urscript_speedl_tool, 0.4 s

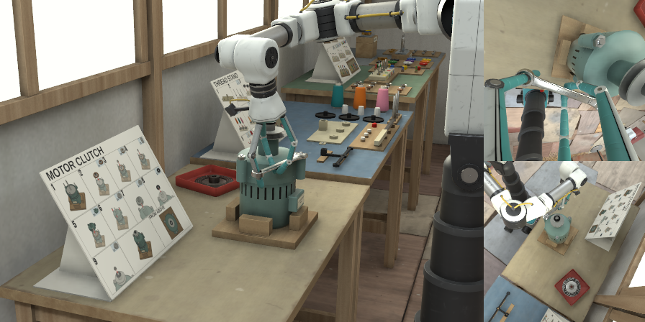R 85 499 1545, 17 96 21, 59 -27 76, 37, tips 0 -64 199, 6 2 199, -5 2 199. Base. Camera 696, 0 29 96, 100 -1 0

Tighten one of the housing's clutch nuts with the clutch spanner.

speedl(in_tool([0.028, 0.000, 0.000, 0.00, -0.09, 0.24]), a=5)
rq_move(223)
set_thumb([0.000, 0.004, 0.005])
set_index([0.000, 0.000, 0.000])
set_middle([-0.002, -0.004, 0.001])
set_base([0.000, 0.000, 0.000])
